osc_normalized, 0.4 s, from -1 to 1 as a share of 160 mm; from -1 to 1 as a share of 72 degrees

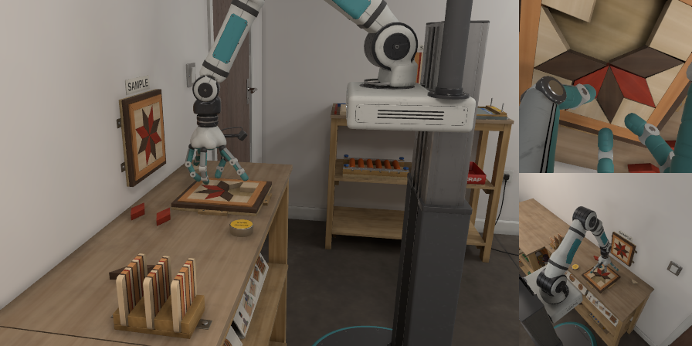R 547 89 69, 1 -1 -100, 58 82 0, 45, tips 0 -30 147, 112 -37 129, 18 25 146, -18 24 147, -108 -35 134. Base. Camera 185 1283 465, 17 -94 -30, -98 -18 0

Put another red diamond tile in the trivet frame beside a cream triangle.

[0.150, 0.344, -0.013, 0.001, 0.005, 0.610, 0.43, 0.000, 0.000, 0.000, 0.000, 0.000, 0.000, 0.000, 0.000, 0.000, 0.000, 0.000, 0.000, -0.002, 0.000, -0.001, 0.000, 0.000, 0.000]
